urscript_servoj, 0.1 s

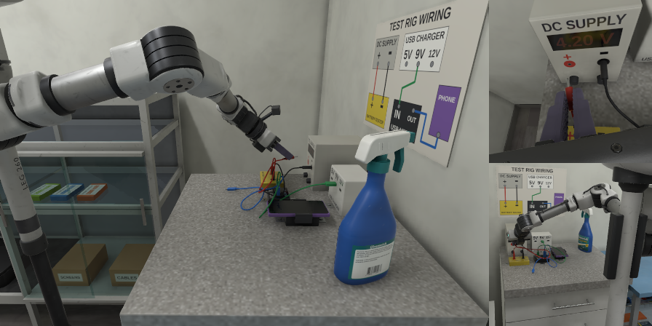R joints 0 109 -115 92 54 -59 -83, 822 402 95, 74 18 -65, 24 -97 0, 8. Torso joints 663. Base. Camera 737 -463 373, -6 94 -34, 100 6 0
servoj([-0.0058, 1.9000, -2.0079, 1.6006, 0.9375, -1.0380, -1.4512])
rq_move(236)
set_torso([0.663])
set_base([0.000, 0.000, 0.0000])

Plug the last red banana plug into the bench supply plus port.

servoj([-0.1116, 1.8293, -1.9981, 1.4058, 1.0376, -1.1575, -1.4444])
rq_move(255)
set_torso([0.664])
set_base([0.000, 0.000, 0.0001])
